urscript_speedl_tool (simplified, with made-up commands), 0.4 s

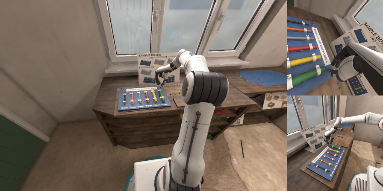R 149 491 701, 1 100 0, -73 1 68, 17, tips 20 47 177, 30 84 178, 6 87 177, -14 57 94, -30 56 85. Base. Head -7 42. Camera 578, 0 67 74, 100 0 0

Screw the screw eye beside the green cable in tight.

speedl(in_tool([-0.002, -0.005, 0.045, 0.00, -0.01, -0.45]), a=5)
rq_move(224)
set_thumb([0.000, 0.000, 0.000])
set_index([0.000, 0.000, 0.000])
set_middle([0.000, 0.000, 0.000])
set_ring([0.000, 0.000, 0.000])
set_little([0.000, 0.000, 0.000])
set_base([0.000, 0.000, 0.000])
set_head([0.00, 0.00])
